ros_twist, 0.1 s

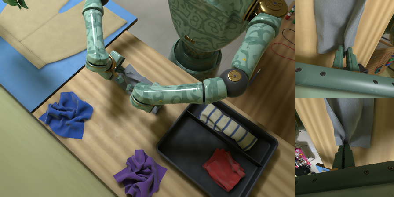R 517 -120 57, -48 1 -88, 88 1 -48, 3. L 517 94 55, -47 1 -88, -88 0 47, 9. Base. Camera 856 304 933, -32 -26 -91, -65 76 1

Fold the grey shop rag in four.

right_twist: {linear: {x: -0.034, y: -0.009, z: -0.084}, angular: {x: 0.00, y: -0.04, z: 0.01}}
right_gripper: {position: 0.000}
left_twist: {linear: {x: -0.035, y: 0.005, z: -0.087}, angular: {x: 0.00, y: -0.09, z: 0.00}}
left_gripper: {position: 0.005}
cmd_vel: {linear: {x: 0.000, y: 0.000}, angular: {z: 0.00}}
